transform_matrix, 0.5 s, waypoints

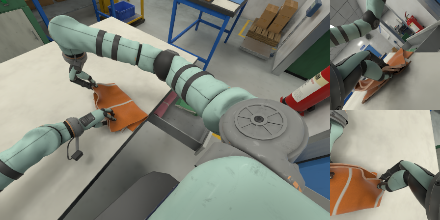R 572 -134 881, -28 -42 -86, 53 68 -51, 2, tips 12 27 106, 19 42 105, 1 41 107. L 434 -123 826, 4 -59 -81, -5 81 -59, 3, tips 14 -29 105, 21 -43 106, 3 -45 107. Base. Head -43 49. Camera 142 -53 1307, 34 -45 -83, -67 -73 12
right matrix: -0.801 0.527 -0.285 0.572 0.598 0.682 -0.421 -0.134 -0.027 -0.507 -0.861 0.881; gripper: 0.002; thumb: 0.012 0.027 0.106; index: 0.019 0.042 0.105; middle: 0.001 0.041 0.107
left matrix: -0.998 -0.046 0.041 0.434 -0.062 0.808 -0.585 -0.123 -0.006 -0.587 -0.810 0.826; gripper: 0.003; thumb: 0.014 -0.029 0.105; index: 0.021 -0.043 0.106; middle: 0.003 -0.045 0.107
base: 0.000 0.000 0.000
head: -0.751 0.851

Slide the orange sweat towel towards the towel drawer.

right matrix: -0.801 0.527 -0.285 0.572 0.598 0.682 -0.421 -0.134 -0.028 -0.507 -0.861 0.881; gripper: 0.000; thumb: 0.014 0.049 0.098; index: 0.016 0.030 0.100; middle: 0.004 0.033 0.102
left matrix: -0.996 -0.074 0.053 0.432 -0.091 0.819 -0.567 -0.135 -0.001 -0.569 -0.822 0.849; gripper: 0.000; thumb: 0.015 -0.050 0.097; index: 0.016 -0.030 0.100; middle: 0.004 -0.037 0.102
head: -0.749 0.851
